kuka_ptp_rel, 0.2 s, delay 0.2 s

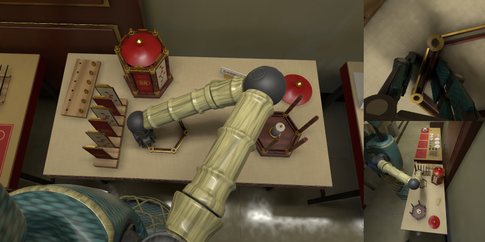R joints 90 24 50 123 65 57 69, 478 -15 19, 1 0 -100, 61 -79 0, 38. Torso joints 780. Base. Camera 156 -255 1252, 33 8 -94, 19 -98 -1

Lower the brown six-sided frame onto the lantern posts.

GRIP(1.7)
